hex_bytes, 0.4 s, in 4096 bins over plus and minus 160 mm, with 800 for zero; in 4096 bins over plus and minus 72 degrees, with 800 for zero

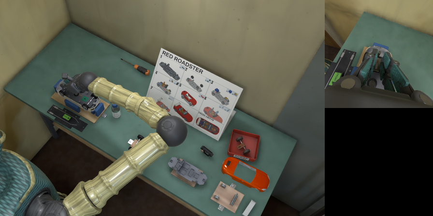R -446 1490 987, -60 71 37, 52 0 85, 17. Camera 2355, 1 87 50, 100 -1 0

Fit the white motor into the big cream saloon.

7F9801809800800800FF6
